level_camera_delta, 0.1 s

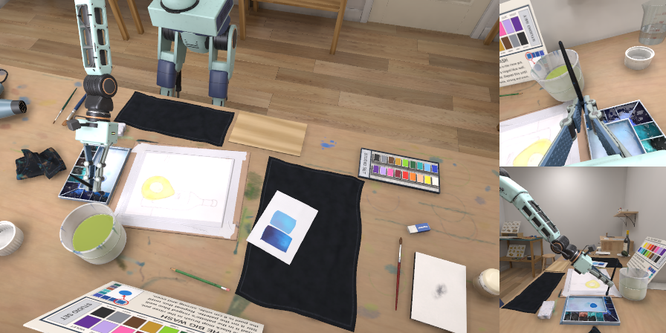R -462 839 491, -12 61 -78, -99 1 16, 8. Base. Camera 936, -1 84 55, 100 2 0

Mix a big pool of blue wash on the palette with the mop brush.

R500500500500500500492 B500500500
